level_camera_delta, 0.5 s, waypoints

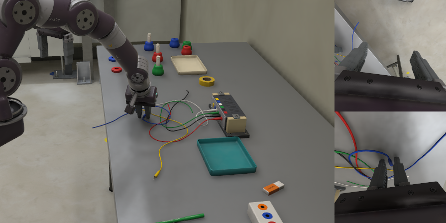R -54 707 1353, 8 90 44, -99 0 17, 18. L -336 514 1355, 0 100 0, -86 0 51, 94. Camera 727, 2 46 89, 100 -3 0

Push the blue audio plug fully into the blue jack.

R500503500 L500500500500500500500
